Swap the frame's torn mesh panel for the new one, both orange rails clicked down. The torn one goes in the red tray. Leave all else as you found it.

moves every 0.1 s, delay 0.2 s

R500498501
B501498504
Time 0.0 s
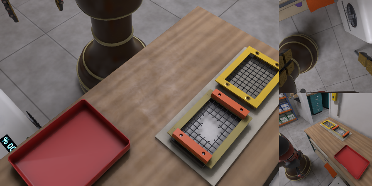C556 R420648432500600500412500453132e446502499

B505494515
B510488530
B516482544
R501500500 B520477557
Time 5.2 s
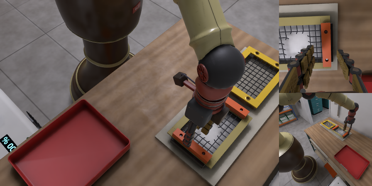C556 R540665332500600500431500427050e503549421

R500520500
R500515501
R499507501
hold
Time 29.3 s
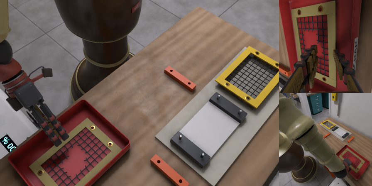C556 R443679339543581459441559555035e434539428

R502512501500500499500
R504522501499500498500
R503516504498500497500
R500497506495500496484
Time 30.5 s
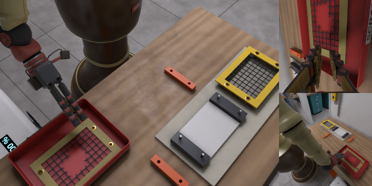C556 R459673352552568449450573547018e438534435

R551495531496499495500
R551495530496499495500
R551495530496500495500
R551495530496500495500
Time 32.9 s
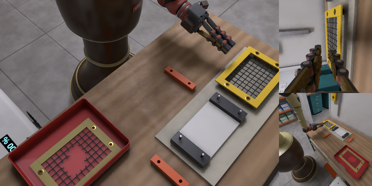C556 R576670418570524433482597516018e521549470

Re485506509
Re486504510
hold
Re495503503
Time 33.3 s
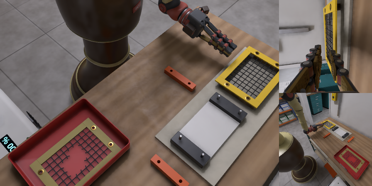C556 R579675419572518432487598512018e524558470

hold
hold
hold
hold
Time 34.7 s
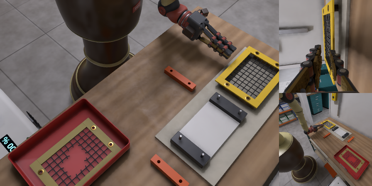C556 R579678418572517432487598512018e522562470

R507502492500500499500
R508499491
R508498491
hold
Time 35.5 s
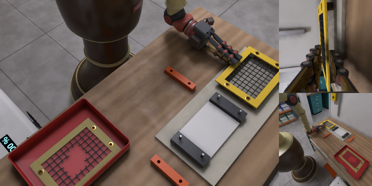C556 R585682412571516432489599511018e524567468

hold
hold
hold
hold
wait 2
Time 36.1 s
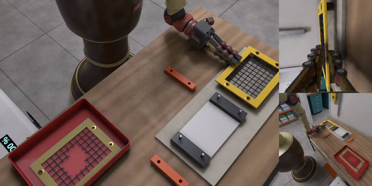C556 R585682412571516432488599511010e524567468

hold
hold
hold
hold
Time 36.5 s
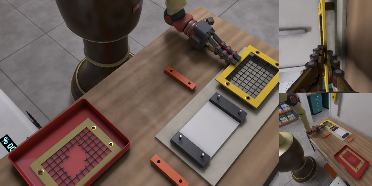C556 R585682412571515432489599511005e524567468

R499495500498500498500
R498491500495500495500
R498489501493500493500
R499488500493500492500
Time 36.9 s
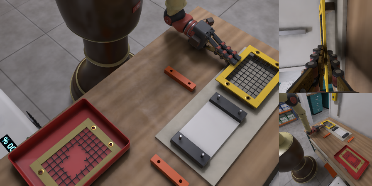C556 R585681412572513431490599509005e525569468

R499488500495500494500
R498487499
R491483491499500499500
R482480481499500499500
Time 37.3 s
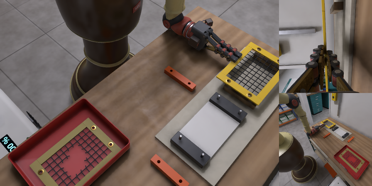C556 R584678413572502431499600501004e525573468

R472485470
R466491462
R462497459
R462498458
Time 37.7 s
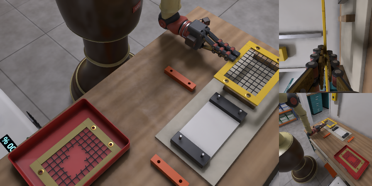C556 R578672406572500431500600500004e518568463

R461498459
R461497459
R461497459
R463498459
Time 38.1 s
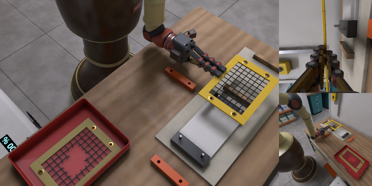C556 R564671389573500431500600500004e505568450

R465501463
R469504468
R475508474
R481511481
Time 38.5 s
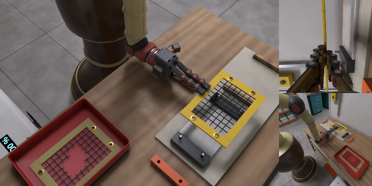C556 R549672372573499431501600500004e491570440

R489507490
hold
R499497501
R500498502499500500500
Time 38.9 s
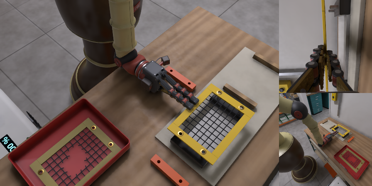C556 R541676364573499431501600500004e484575435

hold
hold
hold
hold
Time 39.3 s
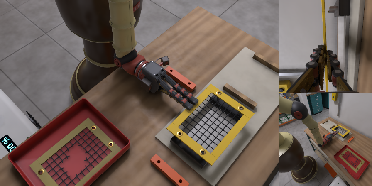C556 R541676364572499431501600500004e484575435

R500497502
R501497502
hold
hold
hold
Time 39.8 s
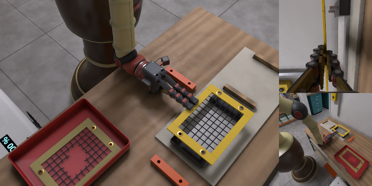C556 R541676364572499431501600500004e485574435

R500498501
R501500501
R502501502
R502502502500500500500
R502502502500500501500
R501503501501500501500
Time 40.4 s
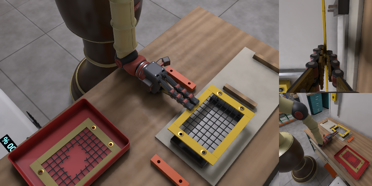C556 R542677364572499431501600499004e485575435

R500504501502500502500
R499504501503500504500
R499504502504500505500
R499503501505500505500
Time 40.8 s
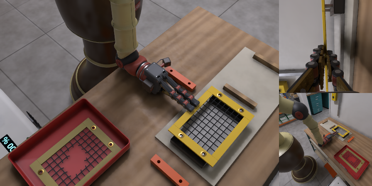C556 R542679364572502431498600502004e486576435

R500503501505500504500
R500504501504500505500
R500505501504500505511
hold
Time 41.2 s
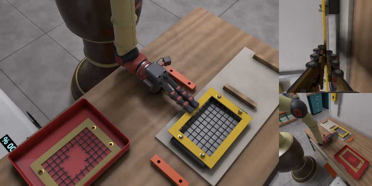C556 R542681364572511432492599507004e485572435

R500501501
hold
hold
hold
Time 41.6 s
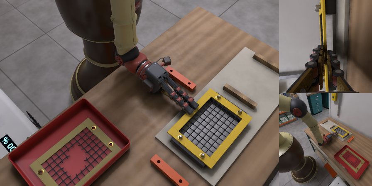C556 R542682364572514432490599510008e485571435

hold
hold
hold
hold
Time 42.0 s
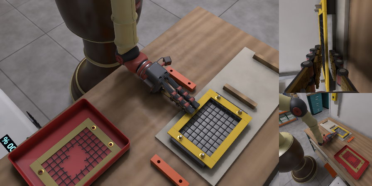C556 R542682364572515432489599510017e486570436

R493498508e496501503
R486496515501500500500e491497507
R483485517503500503500
R487471512505500506533
R493465508507500510500
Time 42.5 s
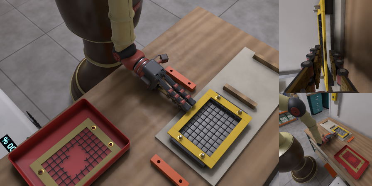C556 R538682367572516432488599512017e484569437

R496466506508501513500
R499474506504502516500
R500485507500502518500
R501494508498501519500
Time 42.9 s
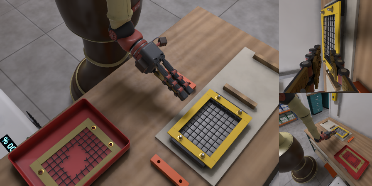C556 R535669370567533434474594521023e481549445

R501496507497501519500
R500497508498500519500
R500497509499499520500
R500496509500498520500
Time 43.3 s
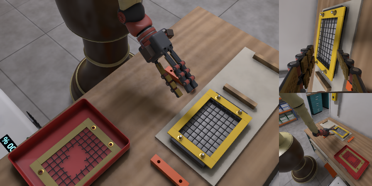C556 R535667373555547431450585518050e484537454

R501497509500497519500
R501497508501496519500
R501498508503495518500
R501497508504493518500
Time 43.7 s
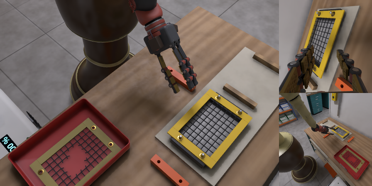C556 R535667376544559432431571516050e488530461

R500497509504492517500
R500497509504490516500
R500497508505489515500
R500497507506488514500
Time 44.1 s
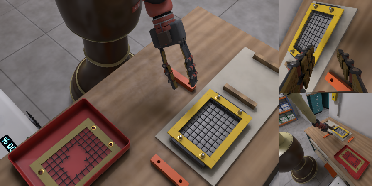C556 R536667379534571439414550511050e489525465

R500497507506487513500
R500498507506486513500
R500498508506486513500
R500497507506486512500
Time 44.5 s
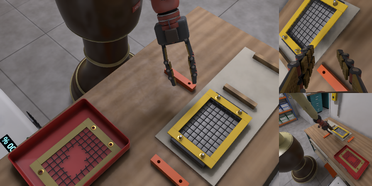C556 R536666382527583451404529497050e490521466

R500497507506486511500
R499498507506486511500
R499498507507485511500
R499497507507485510500
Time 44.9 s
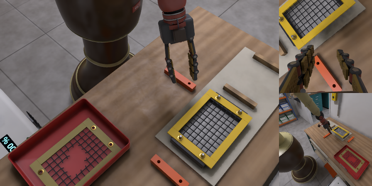C556 R536666384521590462403515481050e492518464

R500497507507485509500
R500497507507485509500
R500497508508484509500
R500497508508484509500
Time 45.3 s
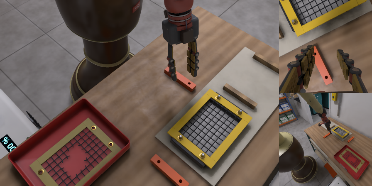C556 R536666387514596476409503459050e493518462

R500498508508485508500
R500498508508485507500
R500499508509485506500
R501504510507487505500
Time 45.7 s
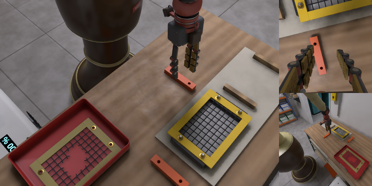C556 R536665390506599490420499440050e496519459

R502511513505491504500
R502520518503495502500
R502523518
R501517514
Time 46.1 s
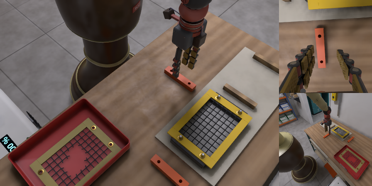C556 R537669394500600499431500428050e499521455

hold
Re498511505
R499498501500500500500
hold
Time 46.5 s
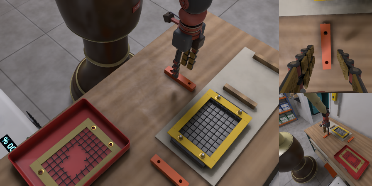C556 R538675398500600500431500427050e502524455

hold
hold
hold
R500511500500500500485
